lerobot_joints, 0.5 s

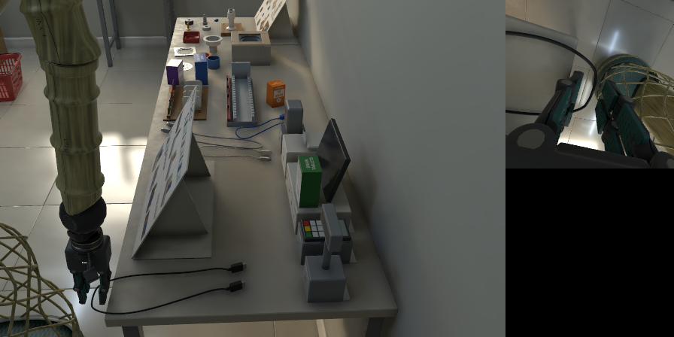R joints 130 2 1 137 26 3 65, 448 -219 21, -9 1 -100, -100 3 9, 30. Torso joints 731. Base. Camera 735 -948 853, 7 81 -58, 100 -7 1
{"j1.pos": 129.7, "j2.pos": 1.6, "j3.pos": 0.9, "j4.pos": 137.1, "j5.pos": 26.3, "j6.pos": 2.5, "j7.pos": 64.9, "grip.pos": 27, "t1.pos": 730.6, "forward.pos": 0.0, "left.pos": 0.0, "turn_left.pos": 0.0}

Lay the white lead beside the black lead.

{"j1.pos": 141.0, "j2.pos": 5.4, "j3.pos": -1.4, "j4.pos": 139.3, "j5.pos": 24.1, "j6.pos": -9.9, "j7.pos": 61.6, "grip.pos": 44, "t1.pos": 730.6, "forward.pos": 0.0, "left.pos": 0.0, "turn_left.pos": 0.0}
